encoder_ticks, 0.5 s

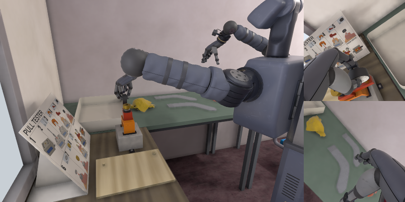R joints 111 46 -75 112 81 -97 64, 501 -169 365, 0 0 -100, 100 0 0, 96, tips 15 -12 123, 21 106 124, 4 106 125, -13 107 122, -28 104 102. L joints 117 55 -115 99 68 -100 114, 557 404 221, 6 2 -100, -25 -97 -3, 15, tips 14 -29 124, 24 -58 125, 7 -59 126, -10 -43 56, -22 -42 51. Torso joints 606. Base. Camera -293 768 505, 80 -51 -32, -54 -84 -1
3313,2576,1196,3321,2972,941,2771,96,15,-12,123,21,106,124,4,106,125,-13,107,122,-28,104,102,3383,2677,735,3176,2823,915,3350,15,14,-29,124,24,-58,125,7,-59,126,-10,-43,56,-22,-42,51,606,0,0,2048

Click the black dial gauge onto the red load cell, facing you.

3313,2576,1196,3321,2971,941,2771,96,15,-12,123,21,106,124,4,106,125,-13,107,122,-28,104,102,3385,2679,738,3177,2823,911,3354,25,14,-24,124,24,-63,125,7,-64,125,-10,-43,56,-21,-42,51,606,0,0,2048
